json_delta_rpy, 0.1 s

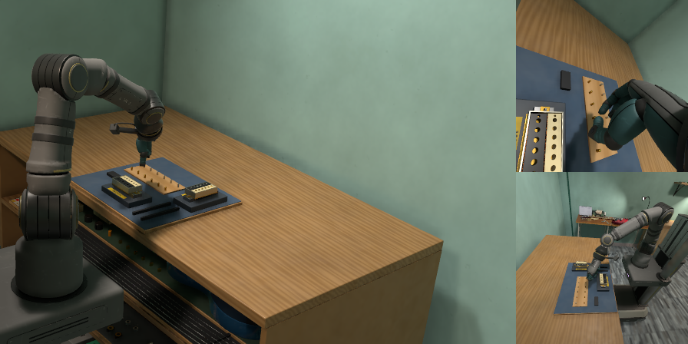R 455 247 77, -1 0 -100, 65 76 0, 1, tips 15 29 90, 15 48 91, 5 37 62. Base. Camera -618 -1243 843, 65 66 -38, 73 -67 10

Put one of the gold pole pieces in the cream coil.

{"arm": {"position": {"x": 3.7, "y": 1.0, "z": -1.7}, "rotation": {"roll": 0.2, "pitch": -0.4, "yaw": -2.7}, "grip": 0.03, "middle": {"middle_x": 1.0, "middle_y": 0.0, "middle_z": 0.6}}}
